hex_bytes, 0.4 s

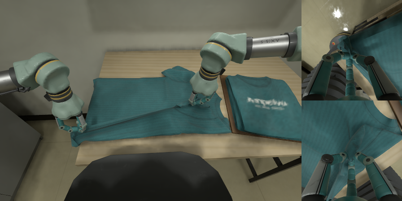R 184 454 373, -1 100 7, 13 7 -99, 2, tips 0 -14 146, 5 2 148, -7 3 147. L -265 479 269, 1 99 -15, -5 15 99, 1, tips 0 3 146, 9 -7 142, -5 -10 146. Base. Head -3 50. Camera 538, 0 77 64, 100 0 0

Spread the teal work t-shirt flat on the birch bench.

7EB9736876AA7F4838AA48008008008008008008008008007FD7317A98368177F8B68800800800800800800800800800800800800800800
